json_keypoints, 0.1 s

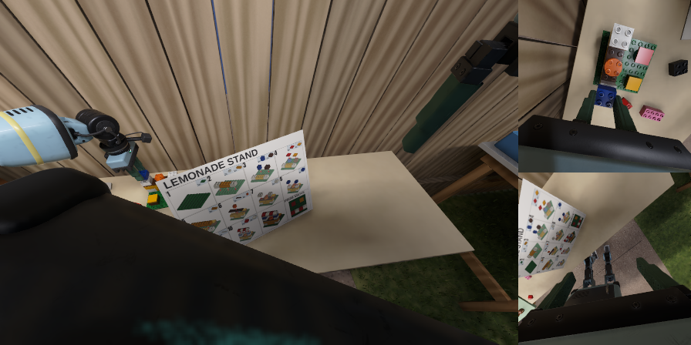R 337 -142 1252, 0 0 -100, 0 -100 0, 110. L 359 561 881, -2 -2 -100, -84 -55 3, 31. Base. Head 20 52. Camera 147 26 1376, 58 21 -79, 34 -94 0
{"right": {"points": [337.6, -142.0, 1372.3, 337.4, -77.0, 1252.3, 337.3, -207.0, 1252.3]}, "left": {"points": [360.8, 562.9, 1001.4, 337.4, 546.9, 882.0, 379.7, 574.7, 880.8]}, "base": [0.0, 0.0, 0.000], "head": [0.351, 0.906]}

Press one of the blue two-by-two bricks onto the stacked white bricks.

{"right": {"points": [337.4, -142.0, 1372.3, 337.2, -77.0, 1252.3, 337.1, -207.0, 1252.3]}, "left": {"points": [353.6, 557.2, 998.5, 346.1, 552.5, 878.4, 363.9, 564.4, 878.7]}}
